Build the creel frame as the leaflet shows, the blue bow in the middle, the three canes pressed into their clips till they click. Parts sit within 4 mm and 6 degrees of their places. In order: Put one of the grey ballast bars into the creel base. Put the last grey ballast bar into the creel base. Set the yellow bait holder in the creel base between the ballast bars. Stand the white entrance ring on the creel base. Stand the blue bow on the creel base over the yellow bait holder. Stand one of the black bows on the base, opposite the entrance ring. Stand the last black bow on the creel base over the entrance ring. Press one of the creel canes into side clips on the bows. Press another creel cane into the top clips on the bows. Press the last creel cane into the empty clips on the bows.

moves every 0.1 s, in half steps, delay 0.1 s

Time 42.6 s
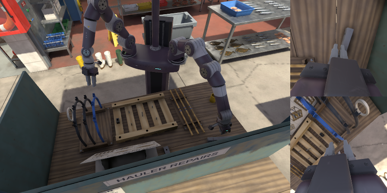C548 R398680436488594468407500536032e433568483 L622745378526597502510499401024e585640419

L465498496503504501540
L471498498500504500536
L482498499
hold
hold
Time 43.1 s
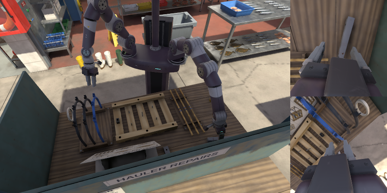C548 R398680436488594468407500536032e433568483 L614745376526597502508500400085e580638418

hold
L512518503500504500500
L524538504500508500500
L522542505500506500500
L515532504
L508518507
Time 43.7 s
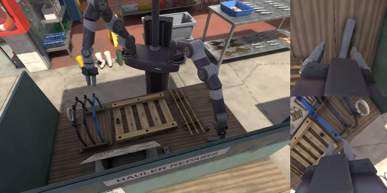C548 R398680436488594468407500536032e433568483 L618752377526597501504500400085e582645418

L502504510
L500496515
L498492521
L497492523
L497492528
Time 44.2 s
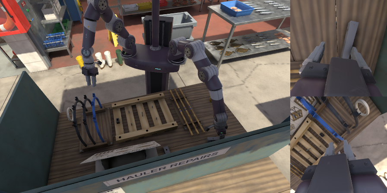C548 R398680436488594468407500536032e433568483 L619754379526597501504500400086e583645419

L498492529
L497494528
L495488518
L491480504
L478468486
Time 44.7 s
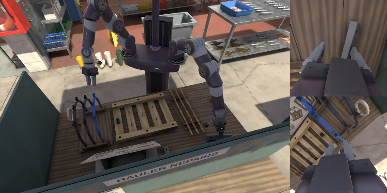C548 R398680436488594468407500536032e433568483 L619751385526597501504500400085e584640421

L469464475500500500480
L467468471
L471474474
L483486486
L492494497
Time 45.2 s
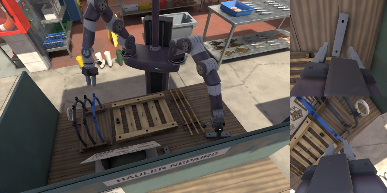C548 R398680436488594468407500536032e433568483 L612744379526597501504500400065e579634419

hold
L501498502
hold
hold
L511516506500502500500
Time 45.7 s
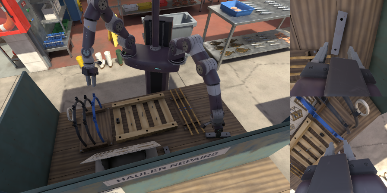C548 R398680436488594468407500536032e433568483 L611743378526597501504500400065e578634418

L526536510
L535554510500504500500
L535562510
L527554505
L514538502
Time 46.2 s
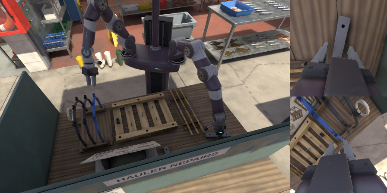C548 R399680436488594468407500536032e433568483 L618756380525597501502501400065e583645419

L505518502499502498500
L501504502
hold
L498498501498500501460
L498498501500500500460
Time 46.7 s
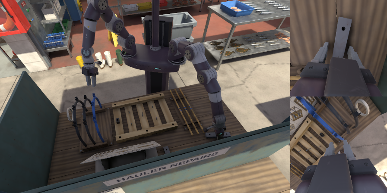C548 R398680436488594468407500536032e433568483 L620760380526597501501500400063e584651419

L501498502500500500460
L499498503500500500490
L499498503500500500490
L499498503500500500490
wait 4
L501478502500502500500
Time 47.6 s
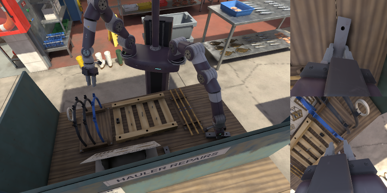C548 R398680436488594468407500536032e433568483 L619760380526597501501500400034e584651419

L501454502500506500500
L501424497497512499500
L492402501499520498500
L468404512499528498500
L442424527499532498500
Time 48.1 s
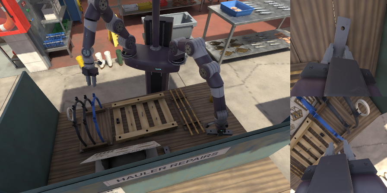C548 R399680436488594468407500536032e433568483 L619748380525597498491500400034e583637420

L418452537500534500500
L406470540500534500500
L402484545502532499500
L400488546500530500500
L399492548500530500500
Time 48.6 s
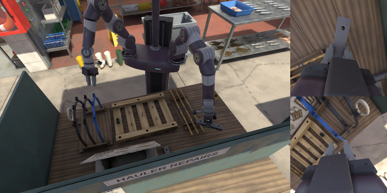C548 R399680436488594468407500536032e433568483 L598737389524597490461500408034e572620427

L401496547500528500500
L401498547501528502500
L401498547501530502500e445494534
L400498546500530500500e445494529
L400498546500528500500e445494523
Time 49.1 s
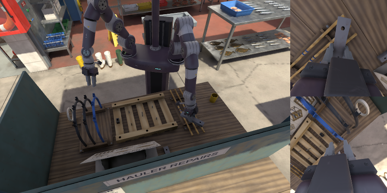C548 R398680436488594468407500536032e433568483 L571738402520597484437500422034e556618438

L399498548500528500500e444492512
L399498548499530503500e441492509
L399500548499530503500e439494510
L399500548501528502500e436498514
L399498548501528502500e435500521
